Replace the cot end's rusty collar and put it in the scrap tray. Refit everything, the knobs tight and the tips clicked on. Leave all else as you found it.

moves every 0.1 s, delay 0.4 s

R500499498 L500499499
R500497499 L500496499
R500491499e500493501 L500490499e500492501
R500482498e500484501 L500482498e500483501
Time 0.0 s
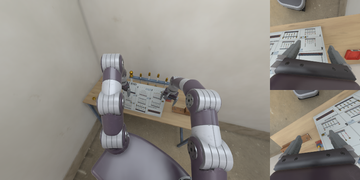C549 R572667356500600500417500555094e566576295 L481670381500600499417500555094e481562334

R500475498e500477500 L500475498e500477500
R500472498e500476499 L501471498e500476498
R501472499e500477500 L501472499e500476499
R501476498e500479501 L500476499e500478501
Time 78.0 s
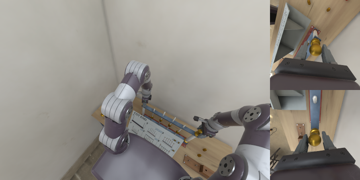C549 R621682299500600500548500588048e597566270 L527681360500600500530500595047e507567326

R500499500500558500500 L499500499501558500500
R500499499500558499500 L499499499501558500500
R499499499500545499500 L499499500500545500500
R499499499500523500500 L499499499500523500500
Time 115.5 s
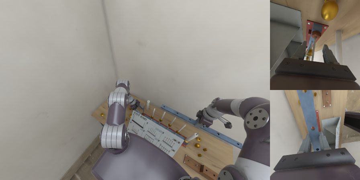C549 R609660306500600500444500417030e582554263 L523723363562571466548500587056e484619355

hold
L504508497
L508517495
L511522493
L512521493
L510516494
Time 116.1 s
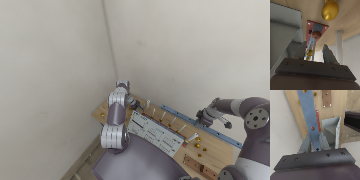C549 R609660306500600500444500417030e583554263 L523723363562571466548500587056e484619355

L508510495
L505505496
L504504496
hold
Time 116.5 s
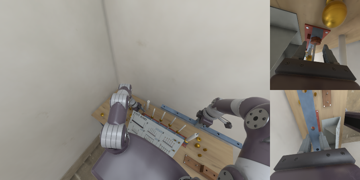C549 R609659306500600500444500417030e582554263 L528732360562571465549501587056e488627354

hold
hold
L500499499500500499460
L500499499500500499460
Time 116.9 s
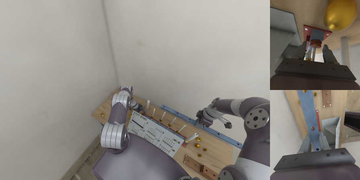C549 R609659306500600500444500417030e582554263 L530735359562571465549500587056e490630353

L500499499501500500460
hold
hold
hold
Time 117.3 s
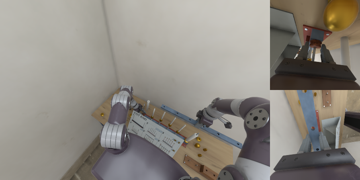C549 R609660306500600500444500417030e582554263 L530735359562570465549500587035e490630353

L500491500
L500483500
L500472500
L500464500
L500456500500500499500
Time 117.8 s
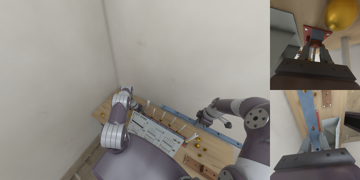C549 R609660306500600500444500417030e583554264 L530735359562571466549500587035e490630353

L500450499
L500447499
L500447499
L500448499
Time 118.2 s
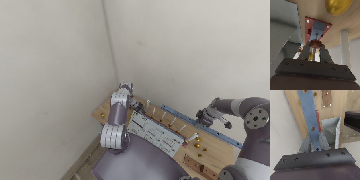C549 R609660306500600500444499417030e583554263 L530726359561571466549500587035e490620354

L500448499
L500448499
L499448500
L496451503500497500500
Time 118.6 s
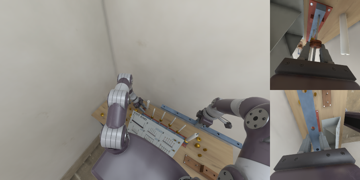C549 R609660306500600500444499417030e583554263 L530705359562571466548499588035e490601352

L490457508500493500500
L477475520500487499500
L466495528499484499500
L462507533500482500500
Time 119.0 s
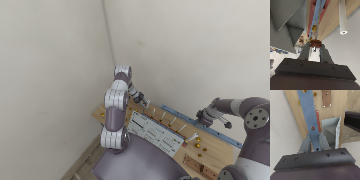C549 R609660306500600500444499417030e582554263 L530685359562571466548500588035e489583346

L462509533500482500500
L463511531500482500500
L463515530501482501500
L464519530501481501500
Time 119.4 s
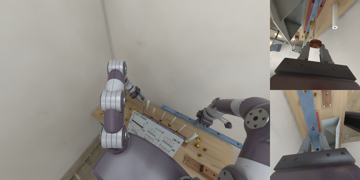C549 R609660306500600500444500417030e582554264 L522674367567570476534500594035e481576344

L466523529500481500500
L467527528500481500500
L468530527501481501500
L470532525501481501500
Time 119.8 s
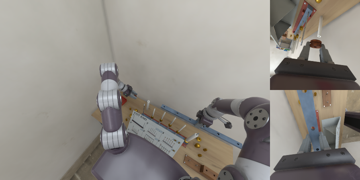C549 R609659306500600500444500417030e583554263 L507680380571570494509500600035e470581346

L471533524500481501500
L472535523500481501500
L472536522501481501500
L472537521501481500500
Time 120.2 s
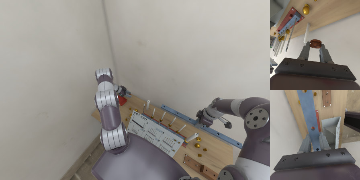C549 R609659306500600500444500417030e583554263 L493691393570570512482500598035e461592348

L472537521500481500500
L473536521500482501500
L474534520501482501500
L479528516501485501500
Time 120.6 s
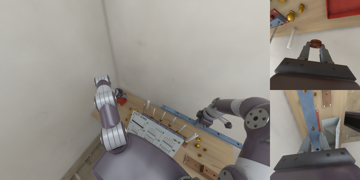C549 R609659306500600500444500417030e583554263 L481705403564570530457501590035e455606350

L484521512501488501500
L491511506500493501500
hold
L500499499
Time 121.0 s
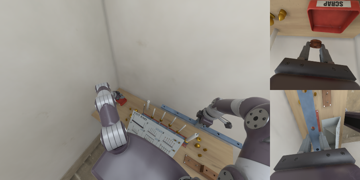C549 R609659306500600500444500417030e583554263 L470721412555570545436501577035e452623350

hold
hold
hold
hold
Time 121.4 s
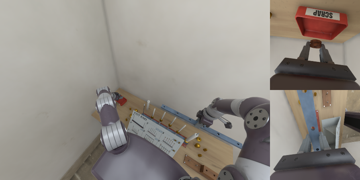C549 R609659306500600500444500417030e583554263 L466727416549571551428500569035e451629349

L496509497
L493521496500499500500
L493529496500498499500
L495529498501497500500
L498522498
L500514499
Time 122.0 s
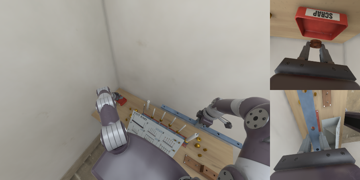C549 R609659306500600500444500417030e583554263 L465728416549571551428500570035e451631349

L500508499
L500506499500500500510
L500503499500500500509
hold
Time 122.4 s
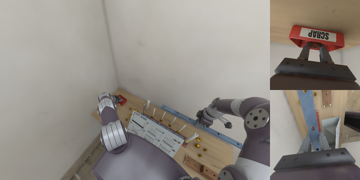C549 R609659306500600500444500417030e583554263 L464740415548570552426500568035e452645345

L500500498
hold
hold
hold
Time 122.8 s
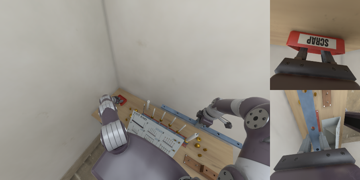C549 R609659306500600500444500417030e583554263 L463743415548570552426500568044e452649344

hold
L500488499500500500514
L500476498
L495464494
L490461487500501500500
L479467477500502500500
L469478467500503500500
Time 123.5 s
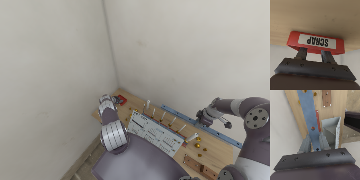C549 R609659306500600500444500417030e583554264 L463742415548570552426500568058e452648344

L465486461500503499500
L463489461500503499500
L463493461
L463497460499503500500
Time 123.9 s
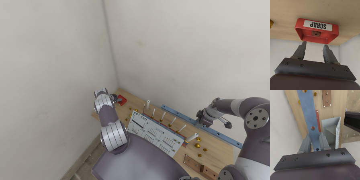C549 R609660306500600500444499417030e583554263 L458729411548571552427499568058e446630346

L463501460499503500500
L463504460500503500500
L463507461500503500500
L464510461
